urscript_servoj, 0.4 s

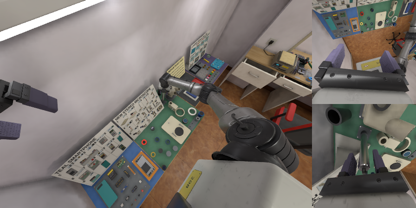R joints 29 46 -39 66 55 -74 -115, 503 -477 190, 0 0 -100, -85 -52 0, 44. L joints 106 31 -76 97 121 -100 58, 460 83 753, -16 -22 -96, -26 -93 26, 94. Torso joints 604. Base. Camera 203 -47 971, 31 -34 -89, -74 -68 0
servoj([0.4988, 0.7944, -0.6805, 1.1501, 0.9632, -1.2963, -2.0064]) # right
rq_move(135) # right
servoj([1.8497, 0.5356, -1.3239, 1.6952, 2.1072, -1.7472, 1.0149]) # left
rq_move(0) # left
set_torso([0.604])
set_base([0.000, 0.000, 0.0000])

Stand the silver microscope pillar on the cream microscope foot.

servoj([0.4977, 0.7947, -0.6798, 1.1513, 0.9635, -1.2951, -2.0063]) # right
rq_move(227) # right
